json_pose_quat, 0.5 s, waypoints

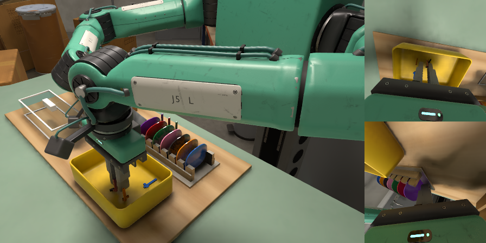R 488 5 891, -57 47 -68, -8 -85 -53, 0. L 621 136 902, 1 -4 -100, 19 -98 4, 12. Camera 732 488 1267, -48 -68 -56, -82 58 0
{"right": {"position": [0.488, 0.005, 0.891], "rotation": [0.274, -0.914, -0.048, 0.296], "gripper": 0.000}, "left": {"position": [0.621, 0.136, 0.902], "rotation": [0.022, 0.995, 0.096, 0.002], "gripper": 0.012}}

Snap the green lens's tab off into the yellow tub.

{"right": {"position": [0.488, 0.001, 0.874], "rotation": [0.258, -0.920, -0.044, 0.292]}, "left": {"position": [0.620, 0.135, 0.926], "rotation": [0.020, 0.995, 0.096, 0.000]}}
